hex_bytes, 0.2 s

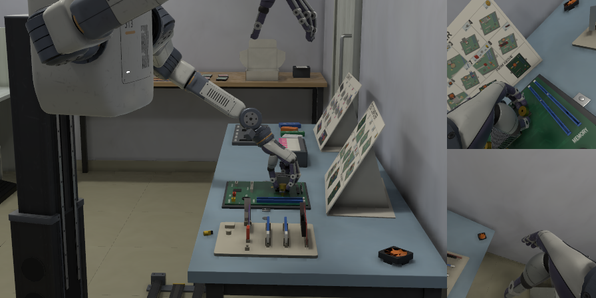R 122 95 1453, 0 100 0, 96 0 -29, 96, tips 15 -12 123, 21 106 124, 4 106 125, -13 107 122, -28 104 102. L 177 583 2030, 0 100 0, -97 0 24, 23, tips 15 -28 124, 24 -66 126, 6 -66 125, -10 -40 66, -21 -39 60. Base. Camera 1431, 0 23 97, 100 0 0

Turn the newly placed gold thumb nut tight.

8008008008008008000008008008008008008008008008008008008008008008007FC8018047F98015F1C10800800800800800800800800800800800800800800800800800800
